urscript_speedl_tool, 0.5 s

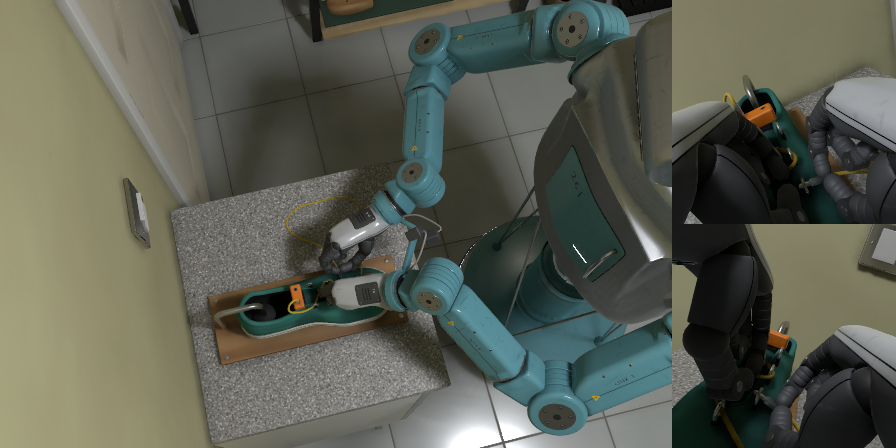R -20 1328 352, -32 78 -54, -87 -46 -15, 0, tips 17 38 106, 19 52 109, 7 44 64. L -6 1313 324, -21 93 29, 95 13 28, 1, tips 17 -36 106, 18 -59 108, 6 -44 74. Base. Camera 1400, -1 95 32, 100 2 0

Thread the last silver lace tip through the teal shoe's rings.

speedl(in_tool([0.020, 0.000, 0.004, 0.04, 0.10, 0.06]), a=5) # right
rq_move(254) # right
set_thumb([0.000, 0.000, 0.000]) # right
set_index([0.000, 0.000, 0.000]) # right
set_middle([0.000, 0.000, 0.000]) # right
speedl(in_tool([0.000, 0.002, 0.013, -0.01, 0.00, 0.02]), a=5) # left
rq_move(253) # left
set_thumb([0.000, 0.000, 0.000]) # left
set_index([0.000, 0.000, 0.000]) # left
set_middle([0.000, 0.000, 0.000]) # left
set_base([0.000, 0.000, 0.000])
